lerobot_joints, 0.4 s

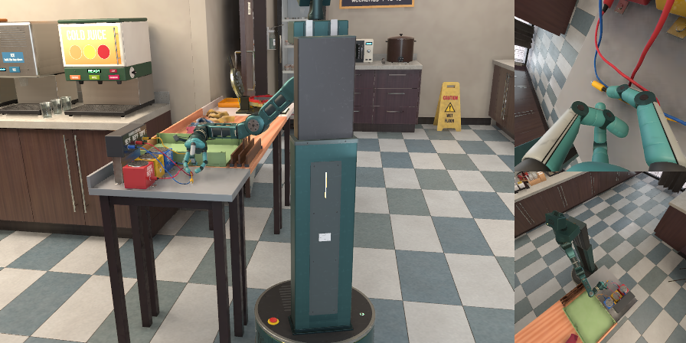R joints -62 39 48 84 -103 86, 107 499 48, -68 18 -71, 68 -18 -71, 29, tips 0 29 107, 18 10 152, -17 10 152. Torso joints 657. Base. Camera -1859 407 645, 95 -9 -30, -10 -99 -2
{"j1.pos": -62.4, "j2.pos": 39.1, "j3.pos": 48.3, "j4.pos": 84.3, "j5.pos": -102.6, "j6.pos": 86.1, "grip.pos": 20, "thumb_x.pos": 0.0, "thumb_y.pos": 29.1, "thumb_z.pos": 106.5, "index_x.pos": 17.6, "index_y.pos": 10.2, "index_z.pos": 152.0, "middle_x.pos": -17.0, "middle_y.pos": 9.8, "middle_z.pos": 152.3, "t1.pos": 656.7, "forward.pos": 0.0, "left.pos": 0.0, "turn_left.pos": 0.0}

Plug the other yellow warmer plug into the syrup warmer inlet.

{"j1.pos": -64.5, "j2.pos": 38.3, "j3.pos": 44.5, "j4.pos": 83.7, "j5.pos": -99.3, "j6.pos": 81.9, "grip.pos": 20, "thumb_x.pos": 0.0, "thumb_y.pos": 29.4, "thumb_z.pos": 106.2, "index_x.pos": 17.9, "index_y.pos": 10.4, "index_z.pos": 151.9, "middle_x.pos": -17.3, "middle_y.pos": 9.8, "middle_z.pos": 152.1, "t1.pos": 656.7, "forward.pos": 0.1, "left.pos": 0.0, "turn_left.pos": 0.0}
